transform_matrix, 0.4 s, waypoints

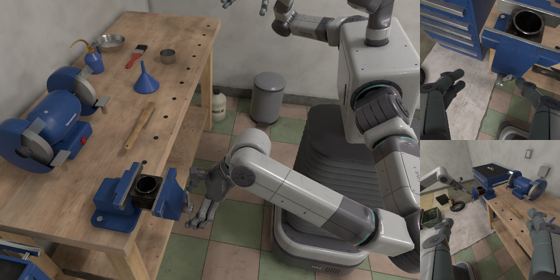R 514 -66 537, 39 81 -43, 89 -45 -3, 126, tips 0 -75 146, 12 74 147, -12 74 147. L 551 547 269, 55 17 -82, 30 -95 0, 90, tips 0 54 145, 12 -53 147, -12 -53 147. Camera 426 938 918, 14 -69 -71, -98 -20 0
right matrix: 0.214 0.895 0.392 0.514 0.376 -0.446 0.812 -0.066 0.902 -0.027 -0.432 0.537; gripper: 0.126; thumb: 0.000 -0.075 0.146; index: 0.012 0.074 0.147; middle: -0.012 0.074 0.147
left matrix: 0.781 0.303 0.546 0.551 0.249 -0.953 0.172 0.547 0.572 0.002 -0.820 0.269; gripper: 0.090; thumb: 0.000 0.054 0.145; index: 0.012 -0.053 0.147; middle: -0.012 -0.053 0.147

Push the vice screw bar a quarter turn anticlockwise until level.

right matrix: 0.214 0.895 0.392 0.514 0.375 -0.446 0.813 -0.066 0.902 -0.027 -0.431 0.537
left matrix: 0.781 0.303 0.546 0.552 0.249 -0.953 0.172 0.560 0.572 0.001 -0.820 0.269; thumb: 0.000 0.055 0.145
